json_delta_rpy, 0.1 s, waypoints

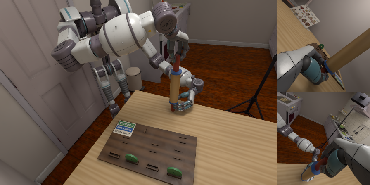R 704 129 402, -2 0 -100, -7 100 0, 21, tips 21 39 152, 34 80 154, 9 81 154. L 702 138 69, -37 -92 -11, -93 37 0, 23, tips 22 -36 153, 30 -79 155, 6 -80 155. Base. Camera 1195 -381 773, -68 36 -64, 55 83 -11

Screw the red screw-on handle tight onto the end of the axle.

{"right": {"position": {"x": -1.4, "y": -0.9, "z": -0.1}, "rotation": {"roll": -0.1, "pitch": 0.1, "yaw": -26.3}, "grip": 0.06, "thumb": {"thumb_x": 1.6, "thumb_y": 16.3, "thumb_z": -5.0}, "index": {"index_x": -1.1, "index_y": -7.9, "index_z": -2.6}, "middle": {"middle_x": -0.3, "middle_y": -8.7, "middle_z": -3.0}}, "left": {"position": {"x": 0.4, "y": -0.6, "z": -0.5}, "rotation": {"roll": 1.0, "pitch": 0.0, "yaw": 0.0}, "grip": 0.06, "thumb": {"thumb_x": 3.4, "thumb_y": -36.0, "thumb_z": -14.0}, "index": {"index_x": -0.6, "index_y": 23.5, "index_z": -8.7}, "middle": {"middle_x": 0.7, "middle_y": 12.2, "middle_z": -4.8}}, "base": {"forward": 0.0, "left": -0.4, "turn_left": 0.1}}
